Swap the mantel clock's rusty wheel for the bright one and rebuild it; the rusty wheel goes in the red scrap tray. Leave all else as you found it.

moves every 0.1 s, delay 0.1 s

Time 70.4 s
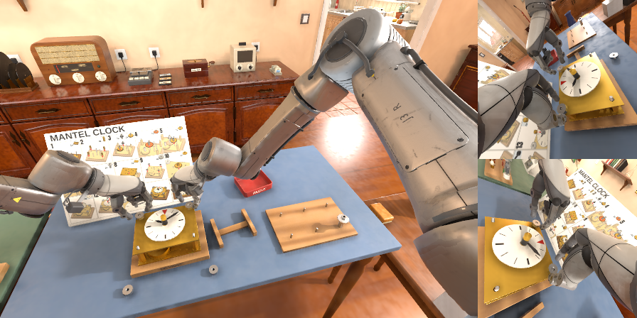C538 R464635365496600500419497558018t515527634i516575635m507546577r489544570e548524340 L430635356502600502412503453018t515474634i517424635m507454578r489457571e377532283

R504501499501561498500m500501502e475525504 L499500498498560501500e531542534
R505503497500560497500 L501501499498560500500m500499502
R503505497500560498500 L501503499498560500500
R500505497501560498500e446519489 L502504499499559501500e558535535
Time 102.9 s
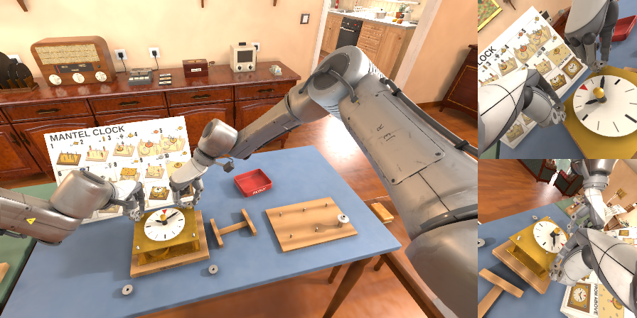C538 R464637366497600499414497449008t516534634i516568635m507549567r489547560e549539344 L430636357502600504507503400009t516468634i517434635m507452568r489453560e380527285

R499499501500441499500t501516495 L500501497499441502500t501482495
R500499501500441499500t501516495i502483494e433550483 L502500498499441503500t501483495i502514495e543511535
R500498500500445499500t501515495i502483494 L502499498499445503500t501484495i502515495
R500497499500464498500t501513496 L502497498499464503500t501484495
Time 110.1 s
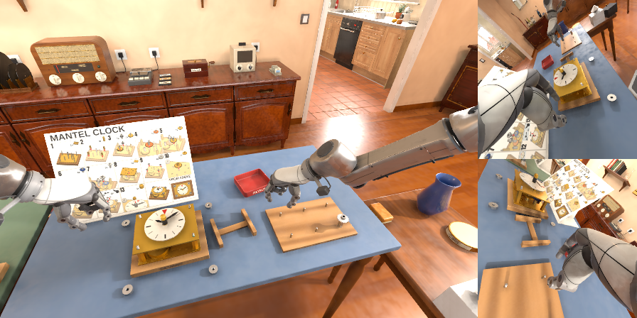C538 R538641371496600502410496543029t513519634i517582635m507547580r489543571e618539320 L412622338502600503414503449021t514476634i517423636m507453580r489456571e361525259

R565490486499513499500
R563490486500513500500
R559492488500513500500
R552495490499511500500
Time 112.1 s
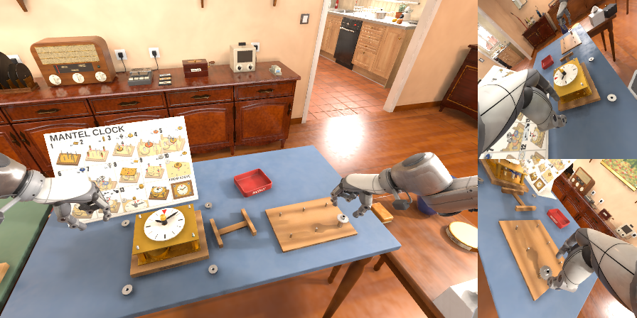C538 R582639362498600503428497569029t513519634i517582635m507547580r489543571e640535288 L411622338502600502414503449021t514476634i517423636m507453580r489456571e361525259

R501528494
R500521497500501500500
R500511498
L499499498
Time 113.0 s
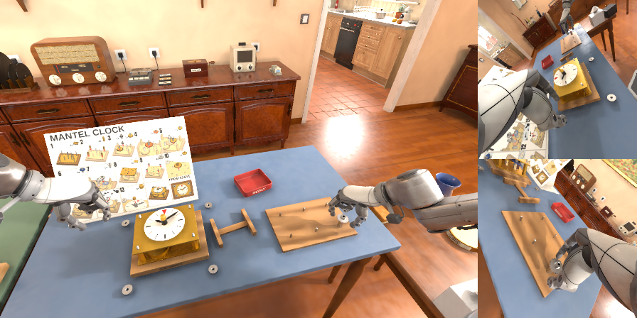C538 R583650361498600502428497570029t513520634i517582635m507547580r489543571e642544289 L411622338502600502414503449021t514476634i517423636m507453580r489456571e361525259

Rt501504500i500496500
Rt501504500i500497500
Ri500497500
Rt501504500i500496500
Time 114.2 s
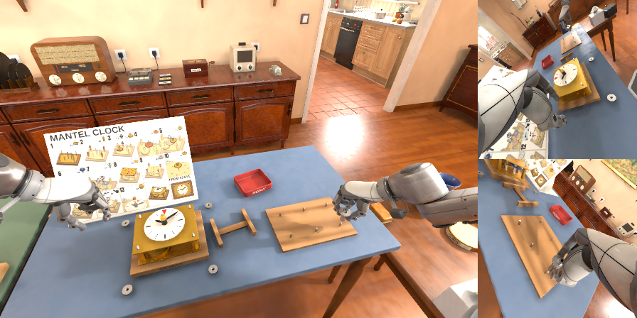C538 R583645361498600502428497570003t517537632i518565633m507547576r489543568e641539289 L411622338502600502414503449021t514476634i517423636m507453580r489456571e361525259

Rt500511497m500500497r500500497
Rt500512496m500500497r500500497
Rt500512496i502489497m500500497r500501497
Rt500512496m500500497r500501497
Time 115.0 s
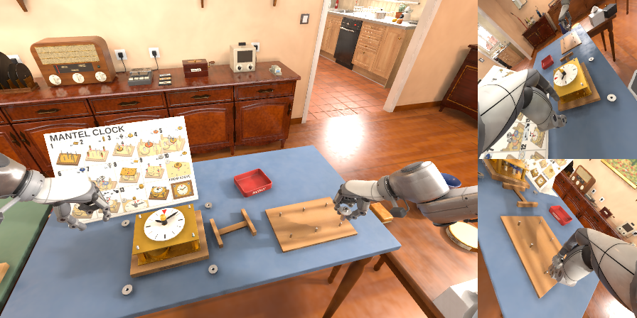C538 R583644361498600502428497570003t517538633i518565633m507548569r489545561e641539289 L411622338502600502414503449021t514476634i517423636m507453580r489456571e361525259

R486495494500498501500t499512496r500502499
R473493490500496501500t499512496
R459496485500494500500t499512496
R449500482500493500500t499512496
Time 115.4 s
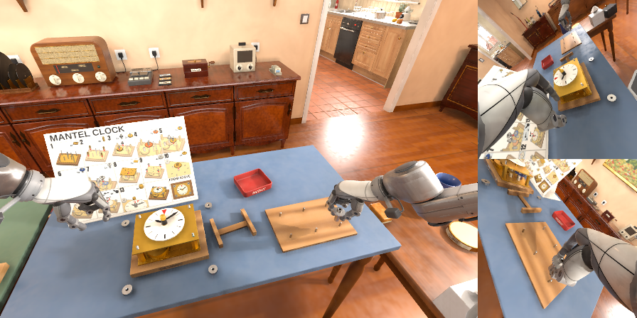C538 R575643359497600502426496567003t517538633i518565633m507548568r489547560e640538290 L411622338502600502414503449021t514476634i517423636m507453580r489456571e361525259

R444502480500492501500t499512496
R444503479500491501500t499512496
R444503479501491501500t498512496
R444503480501491501500t498512496e476510535
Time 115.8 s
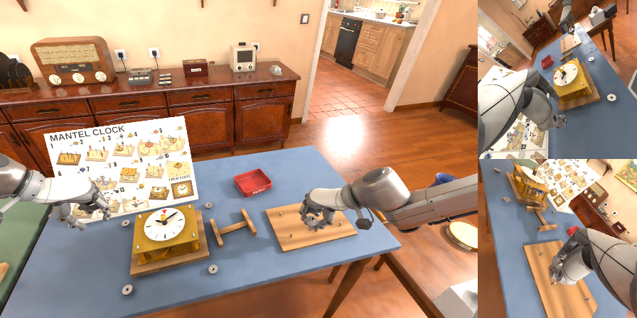C538 R552644351496600502418496558003t517538633i518565633m507548568r489547560e635539300 L411622338502600502414503449021t514476634i517423636m507453580r489456571e361525259

R444503480500491502500t498512496e472510537
R444503481500492502500t498512496e469512537
R447504481500492501500t498512496e468514535
R454507483500493501500t498512496e469515531
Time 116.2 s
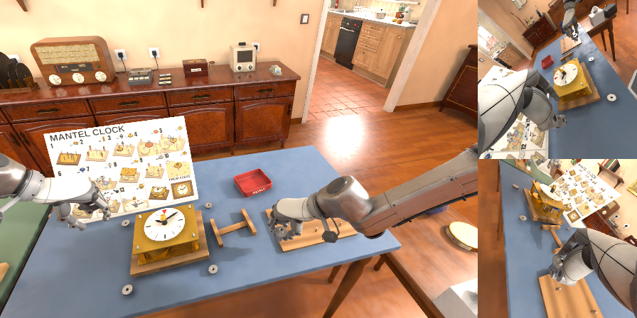C538 R529646343494600502412494547003t517538633i518565633m507548568r489547560e624543315 L411622338502600502414503449021t514476634i517423636m507453580r489456571e361525259

R466513487500495501500t498512496e476521523
R480519492500496501500t498512496e484523515
R491518496t498512496
R498515498t498512496
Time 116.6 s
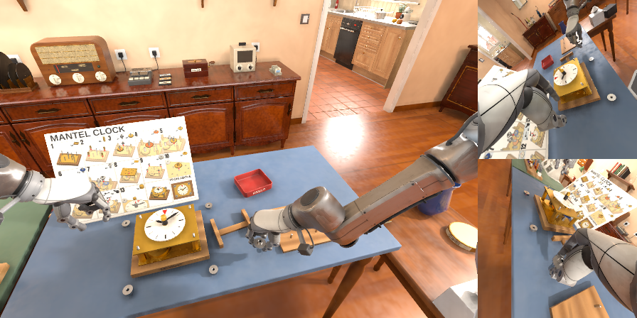C538 R517653339493600501409494541003t517538633i518565633m507548568r489547560e614551325 L411622338503600502414503449021t514476634i517423636m507453580r489456571e361525259

R501509499t498512496
Rt498512496
R500499499t498512496
Rt498512496
Rt498512496
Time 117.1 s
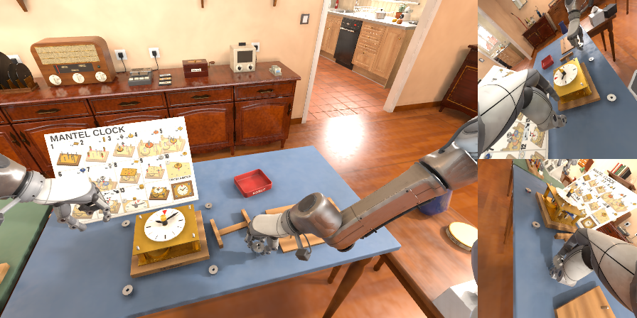C538 R516656339493600501409493540003t517538633i518565633m507548568r489547560e614556325 L411622338503600502414503449021t514476634i517423636m507453580r489456571e361525259

Rt497512496
R502499499t497512496
R502499500t497512496
Rt497512496
Rt497512496
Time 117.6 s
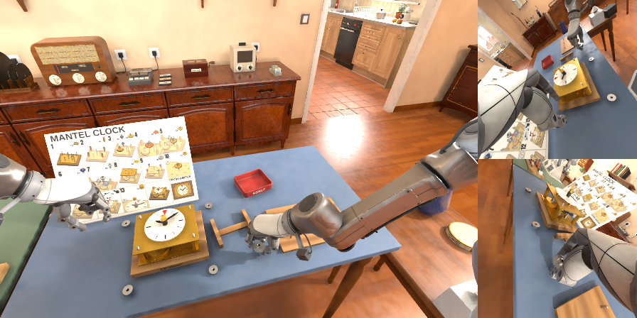C538 R517656339493600501409493541003t517538633i518565633m507548568r489547560e614556325 L411622338503600502414503449021t514476634i517423636m507453580r489456571e361525259

Rt497512496
Rt497512496
Rt499506498i501494498 L504493500t500499500i500502500
Rt500499500i500499500 L512484502t500494499i500506499m500500499r500500499
Ri500501500 L526482506t500499500i499502500m500499500r500500501e509494511
L542491511t500496499i500504499m500500499r500501500e514499523
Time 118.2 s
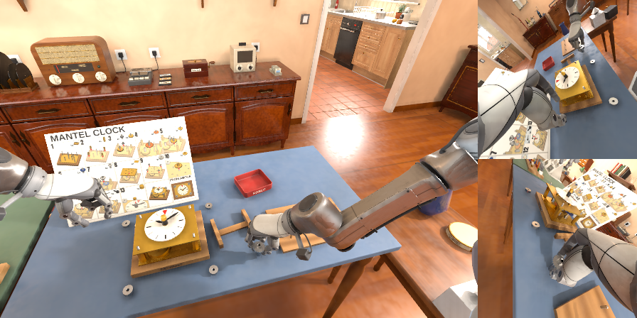C538 R517656339493600501409493541005t516536633i518566634m507548568r489547560e614556325 L415619339503600502414503449017t515473634i517426635m507453580r489456571e362523260

R501499499t500500499i500501500 L553500514t500501500i500499500m500500501r500500501
Rt500499500i500501500 L556503515i500499500
Rt499495500i500505500m500500501 L552504513t500502501
Rt498487501i499513501m500499506r500498505 L545504511
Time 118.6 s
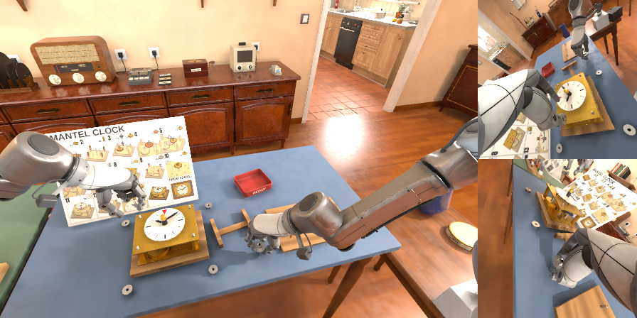C538 R517656339493600501409493541007t516535633i518568634m507548568r489547560e614555325 L436618344502600501414503449017t515473634i517426635m507453580r489457572e370522271

Rt498486501i499513501 L536505508
Ri499509501m500500507r500499506 L525508505
Rm500500506r500499506 L515508502
Rm500500505r500499505
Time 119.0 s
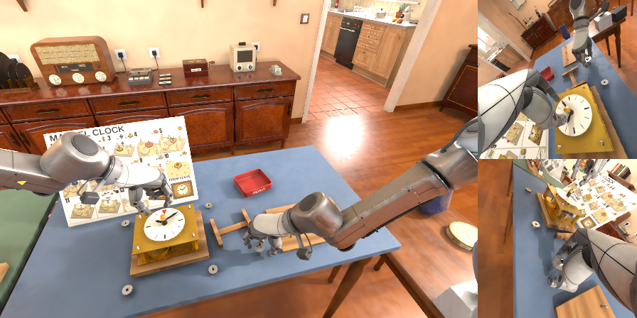C538 R517655339493600501409493541027t514521634i517581635m507547575r489545566e614555325 L449621348502600501414503449018t515474634i517425635m507453580r489456572e379522281

R499497499t500499500m500500503r500498504 L501501499
R499493499m500500502r500499502 L499499499
R500488499
R500483499
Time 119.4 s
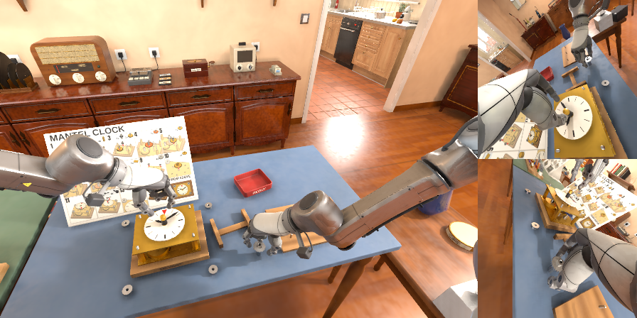C538 R516654339493600501409493541028t514520634i516581635m507547580r489543571e614554325 L450622348502600502414503449018t515474634i517425635m507453580r489456572e379523283

R500479499
R500476499
R500477499
R499479499
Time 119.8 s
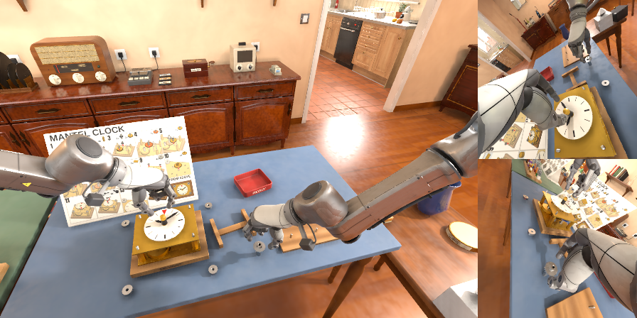C538 R517645339493600501409493541028t514520634i516581635m507547580r489543571e615547324 L450622348502600502414503449018t515474634i517425635m507453580r489456572e379523283

R493479503
R483477511500502499500
R472475519500503498500
R463474525500504498500e458472521
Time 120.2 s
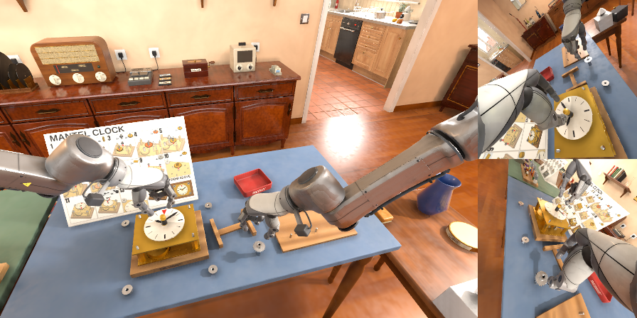C538 R512637342493600501410494542028t514520634i516581635m507547580r489543571e612539325 L450622348502600502414503449018t515474634i517425635m507453580r489456572e379523283

R459474527501504498500e452471521
R460475526501504499500e453472517
R464477523501504499500e457475512
R469480521501504499500
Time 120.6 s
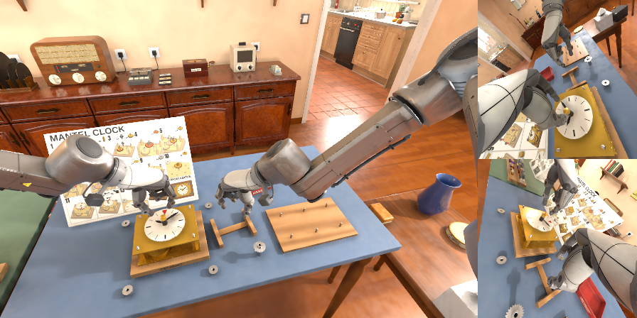C538 R497627353496600501412496547028t514520634i516581635m507547580r489543571e595527332 L450622348502600502414503449018t515474634i517425635m507453580r489456572e380523282

R478485515
R489493507
hold
R501499499
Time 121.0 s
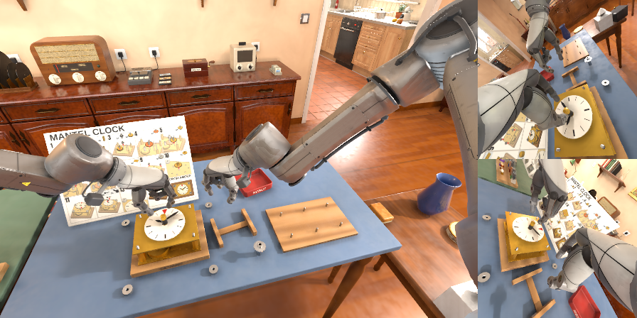C538 R489622359497600502413496549028t514520634i516581635m507547580r489543571e584520334 L450622348503600502414503449018t515474634i517425635m507453580r489456572e380523282

hold
R501499499500500500500
Ri500501500
Rt499496501i499505501
Rt498487502i499515502
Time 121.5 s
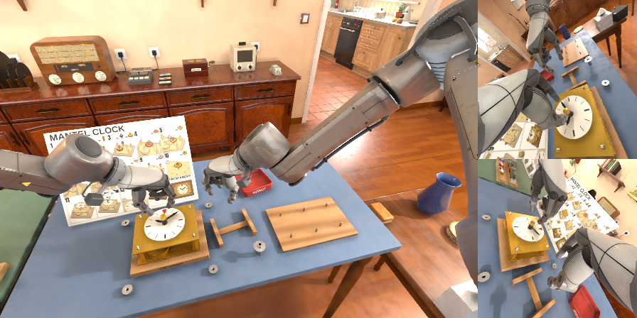C538 R489622359497600502413496549028t514520634i516582635m507547580r489543571e584520334 L450622348503600502414503449018t515474634i517425635m507453580r489456572e380523282

Rt496478501i500524500
Rt496476499i501524498
Rt497482497
Rt499491498
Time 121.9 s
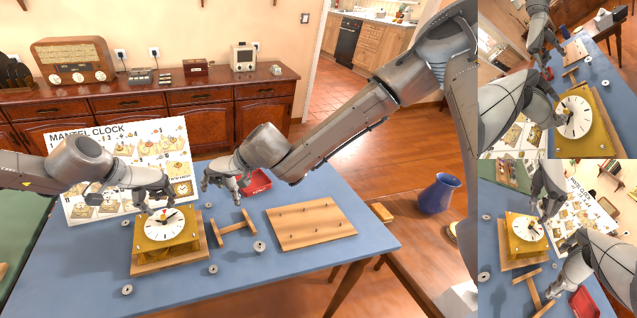C538 R489622359497600502413496549067t509495635i516609635m507547580r489543571e584520334 L450622348502600502414503449018t515474634i517425635m507453580r489456572e380523282

hold
hold
L501509499
L501519499
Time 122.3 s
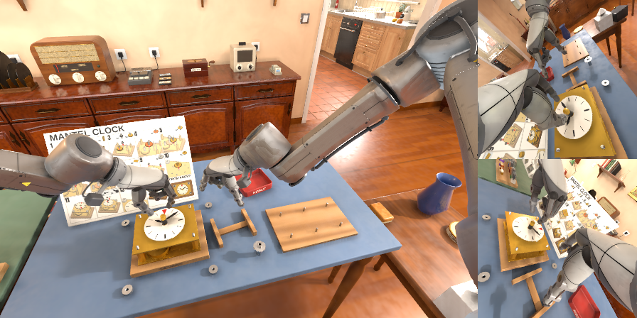C538 R489622359497600502413496549074t509490633i517612634m507547580r489543571e584520334 L450622348502600502414503449018t515474634i517425635m507453580r489456572e380523282

L500521499
L500515499
L501508499
R500499498
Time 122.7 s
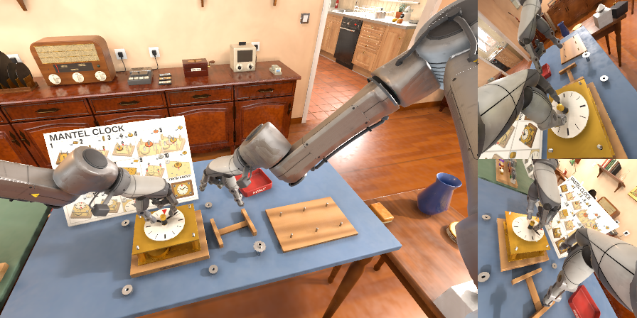C538 R489622359497600502413496549074t509490633i517612634m507547580r489543571e584520334 L450630348503600502414503449018t515474634i517425635m507453580r489456572e379529284

hold
hold
Lt501497500i500501500
Lt501494500i500504500
hold
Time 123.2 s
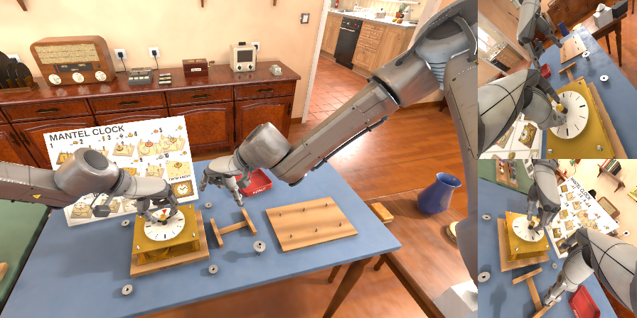C538 R489622359497600502413496549074t509490633i517612634m507547580r489543571e584520334 L450630348502600502414503449017t515472634i517426635m507453580r489456572e379529285

Lt501495500i500504500
Lt501496500i500504500
Lt501496500i500504500
Lt501496500i500505500
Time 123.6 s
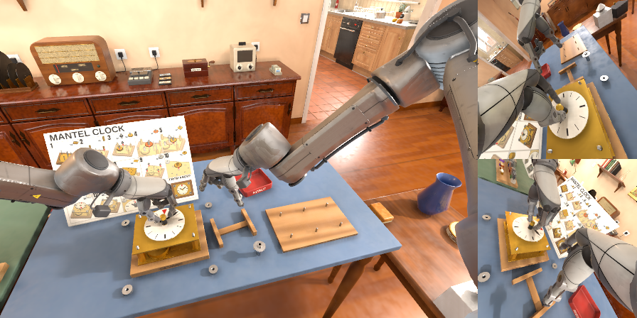C538 R489622359497600502413496549074t509490633i517612634m507547580r489543571e584520334 L450630348502600502414503449008t516466634i517431635m507453580r489456572e379529285

Lt501496500i500505500
L500498499t500501500i500505500
L500497499t500501500i500505500
L500496499t500498499i500502499
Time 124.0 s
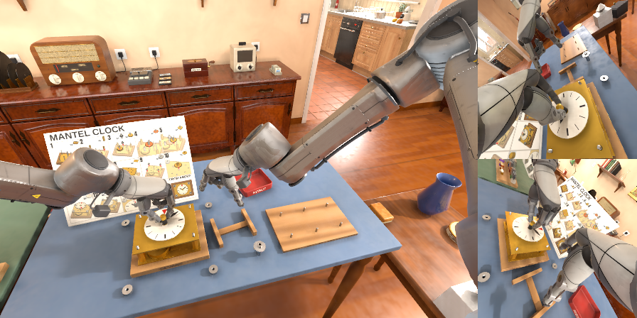C538 R489622359497600502413496549074t509490633i517612634m507547580r489543571e584520334 L450630348503600502414503449004t516464635i517435636m507453580r489456572e379529285

L500496499t502479493i503519492m500500498r500500498
L500495499t505461482i508536480m500500496r500500497
L500494499t507451471i510545469r500500497
Lt507452471m500500497r500500497
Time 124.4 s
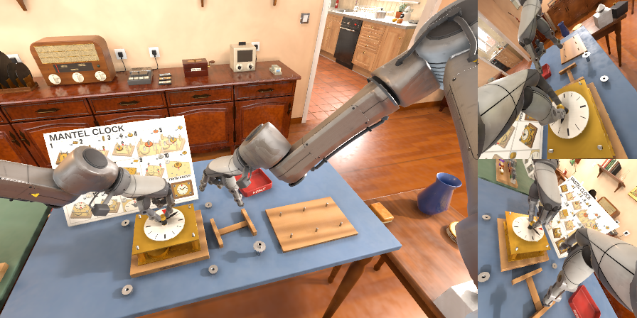C538 R489622359497600502413496549074t509490633i517612634m507547580r489543571e584520334 L450629348502600502414503449000t517462634i517437635m507453578r489456569e379529284

L500495498t507453472m500500497r500500497
Lt506457474i511547468m500500497r500500497
Lt505461476i511551466m500500497r500500497
Lt504464478i512553465m500500497r500499497
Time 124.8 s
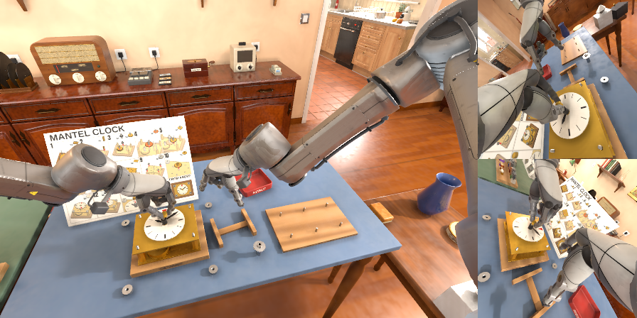C538 R489622359497600502413496549074t509490633i517612634m507547580r489543571e584520335 L450628348502600502414503449000t518454632i517431635m507453574r489456566e379528284

Lt504464478m500500497r500499497
L501498499t502470484i509546475m500500497r500499497
L501496499t501477489i508540481m500500497r500499497
L500494499t500481492i507536485m500500497
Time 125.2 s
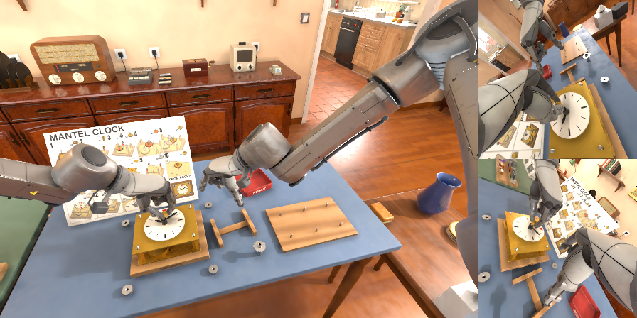C538 R489622359497600502413496549074t509490633i517612634m507547580r489543571e584520334 L450627348503600502414503449000t518455632i517432635m507453571r489455562e379527284

L500494499t500483493i506533487m500499498r500499499
L500494499t500479492i505527489r500499499
L500494499t501477491i504523490m500499499
L500495499t501477491i504522491
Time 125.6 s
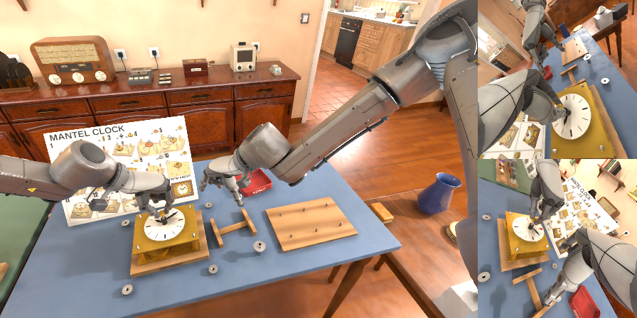C538 R489622359497600502413496549074t509490633i517612634m507547580r489543571e584520334 L450625348503600502414503449001t516462634i517438635m507452568r489454560e380526284

Lt501479492i502521491
Lt501480492
Lt501480493i496519492
Lt502481493
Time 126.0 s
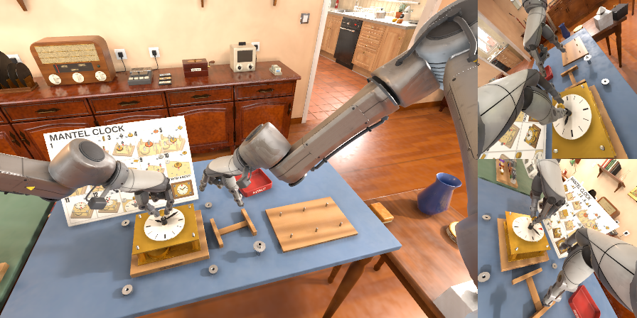C538 R489622359497600502413496549074t509490633i517612634m507547580r489543571e584520334 L450625348503600502414503449000t517461634i523438635m507452567r489454560e380525283

L500499498t502481493i499519492
Lt502481493
R496494498t501505501i500497501 L493497497t502481493
R488485496t502509501i500494501 L481493494t502481493i503519492
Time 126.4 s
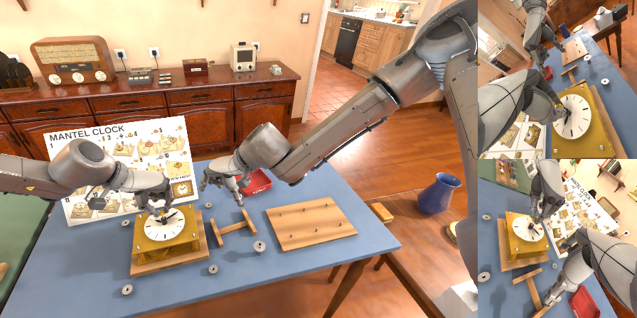C538 R489622359497600502413496549073t509490633i517612634m507547580r489543571e584520334 L450624348502600502414503449001t517462634i517437635m507452567r489454560e379525283

R474484491t502511501i500491501 L465494490t502481493
R458494486501500501500t502510500i500490500 L451499486t502481493
R447503484502500502500t502510499i500490500e457514515 L442506484t502481493
R445508485t502510496i500490497e452517514 L441509485t502481493
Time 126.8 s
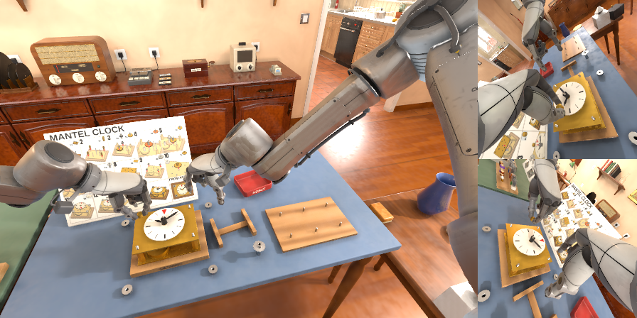C538 R476618355496600502413495549054t511503634i517600636m507547580r489543571e575517336 L434623344503600502414503449001t517462634i517437635m507452567r489454560e371525275

R449509486501500502500t502510492i499490493e454517511 L447518486t502481493
R456509487501500503500t503509490i500490490e460517508 L457531488t502481493
R466508489t502509492i500490491e468517506 L472543491t502481493
R477510492t502510496i501490495 L487549495t502481493i503518493
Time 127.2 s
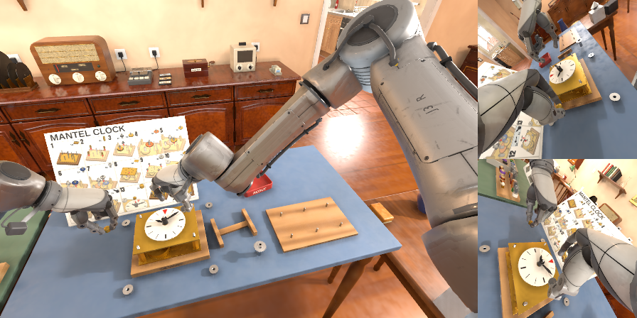C538 R456622350493600503413493549034t514516625i516586627m507547580r489543571e557523340 L414634339503600502414504449001t517462634i517437635m507452567r489454560e362533263

R487509495501500501500t502508498i501490498 L498547499t502481493
R496505498i501494499 L502541500t502481493
Ri500495500 L502532499t502481493
Rt500503500i500497500 L501523499t502481493
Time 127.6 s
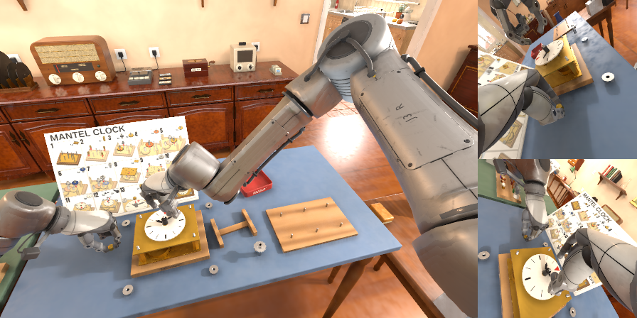C538 R451625349493600504413492549020t516525622i517575623m507547580r489543571e551528341 L412653339503600501414503449001t517462634i517437635m507452567r489454560e360548265

Rt500501501i499500500 L501514499t502481493
Rt499500500i501495499m500500499 Lt502481493
Rt500501500i500499500m499500500 L501501499t502481493i503519492
Rt500503499i500498499 Lt502481494i503519493
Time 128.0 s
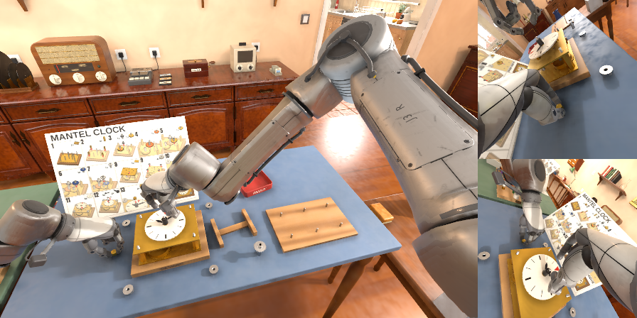C538 R451625349493600504413491549017t516526622i518572623m507547580r489543571e551528342 L412658339503600502414503449001t517462634i517437635m507452567r489454560e360554266

Rt501508498i501495498m500500498r500500498 Lt502481493
Rt500502500i500501500m500500501r500500501 Lt502481493
R501501499m500500501r500500501 Lt501486495i502515494
R501511499500502500500r500500501 Lt501495499i501505499
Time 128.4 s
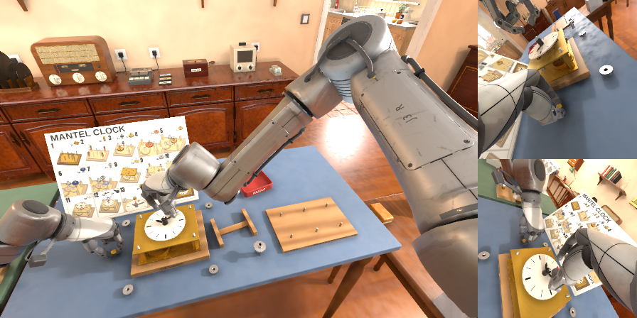C538 R451625349493600504413491549011t517531621i518570623m507547579r489543571e551528342 L412658339502600502414503449001t517461634i517437635m507452567r489454560e360554266

R501522499500503500500 Lt500501500i500500499
R502524499 Li500499500
R502519499 Lt500501500
R502510499 Lt500502500i500500499
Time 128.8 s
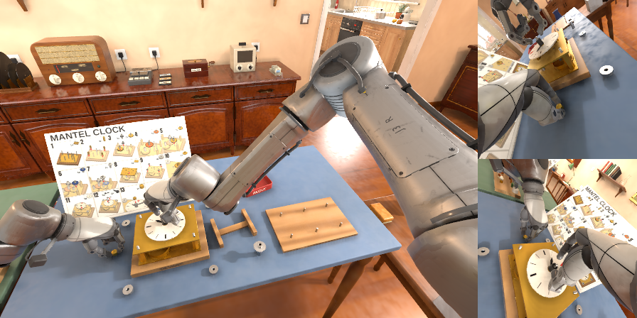C538 R451633349493600504415492551014t516529622i518573623m506547580r489543571e550536343 L412658339502600502414503449003t516462634i517434636m507452567r489454560e360554266

Lt499504500i499498499
Lt498509500i499494499m500501503r500501503
L501500499t498514500i500489500m500501504r500501506
L500498499t497517501m500501509r500501506
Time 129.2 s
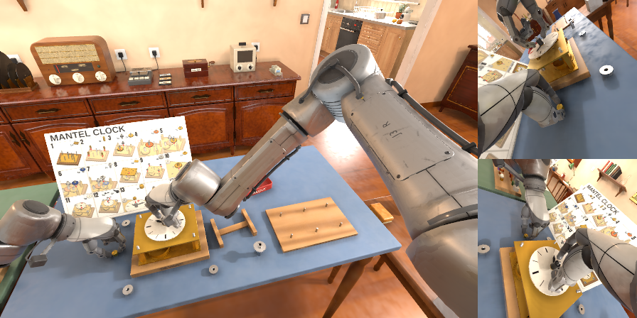C538 R451635348493600504415492551014t516529622i518573623m506547580r489543571e550538344 L412658339503600502414503449007t516465633i516430635m507452569r489454561e360554266

L500495499t497515501i500495501m500499506r500501506
L501489499t498510500m500500507r500501505
L501481499500498500500t500500501m500500505r500501505
L501467499500491500500t501495500m499500502r500501503
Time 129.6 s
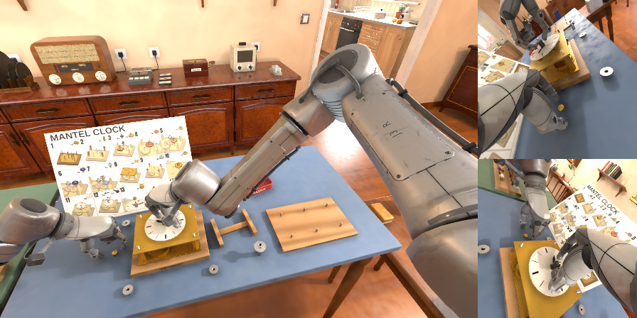C538 R451635348493600504415492551014t516529622i518573623m506547580r489543571e551538344 L412655339503600502414503449028t513482634i516423636m507453577r489456569e360553265

L501455498500484500500t501494500m499500502
L501446498500477500500t501496500
L502444497500474500500
L502448497500475500500
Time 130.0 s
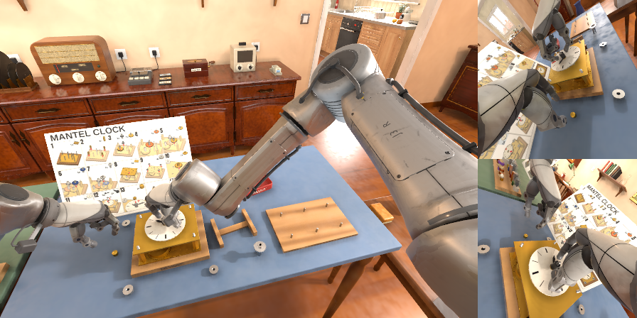C538 R451635348493600504415492551014t516529622i518573623m506547580r489543571e551538344 L412637338502600503430504428022t514476634i516423636m506453580r489457571e359537261

L501457498500479500500
L500474499499487500500
hold
hold
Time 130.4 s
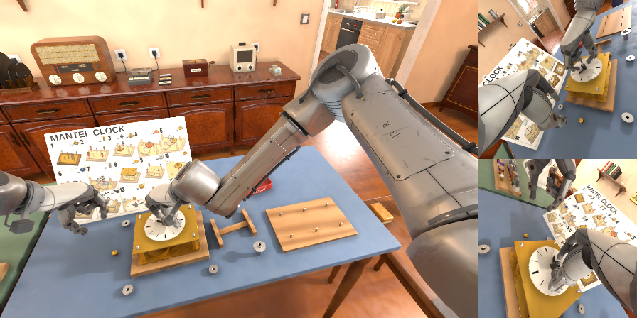C538 R451635349493600504415492551014t516529622i518573623m506547580r489543571e550538344 L411622338502600503451504413021t514475634i516423636m506453580r489457571e363518257

hold
hold
hold
L503498499
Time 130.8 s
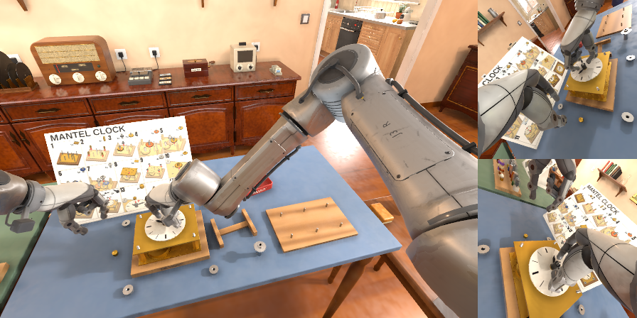C538 R451635348493600504415492551014t516529622i518573623m506547580r489543571e550538344 L412622338502600503450503413021t514475634i516423636m506453580r489457571e363518257

R502499499 L504498500
hold
L502499499
hold
